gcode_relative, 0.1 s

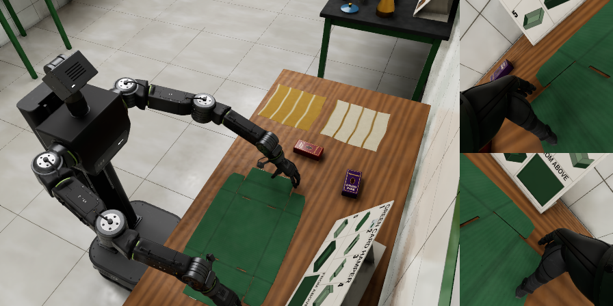R 735 -258 828, -9 0 -100, 100 2 -9, 61, tips 13 -10 103, 13 89 104, 5 37 62, -8 34 55, -18 33 50. L 725 277 828, -9 0 -100, -100 -1 9, 81, tips 13 11 103, 18 -89 104, 3 -89 105, -11 -90 102, -24 -88 86. Base. Camera 1017 -612 2075, -34 56 -75, 89 45 -7

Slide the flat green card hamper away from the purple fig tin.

T1 G91 G1 X-0.2 Y0.2 Z-2.9 A0.5 B0.1 C0.0 S60.6
T2 G91 G1 X0.0 Y0.0 Z-2.8
